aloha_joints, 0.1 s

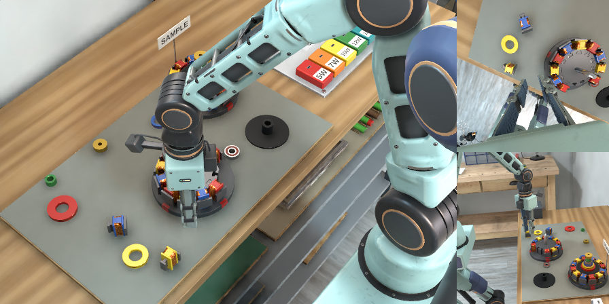R joints 5 16 30 125 -13 42 -10, 382 134 102, 1 -1 -100, 68 -73 1, 30. Torso joints 307. Base. Camera -117 623 1106, 41 -49 -77, -77 -64 0
[0.090, 0.276, 0.519, 2.181, -0.227, 0.729, -0.170, 0.22, 0.307, 0.000, 0.000, 0.000]

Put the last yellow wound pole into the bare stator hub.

[-0.050, 0.297, 0.464, 2.143, -0.190, 0.745, 0.243, 0.22, 0.307, 0.000, 0.000, 0.000]
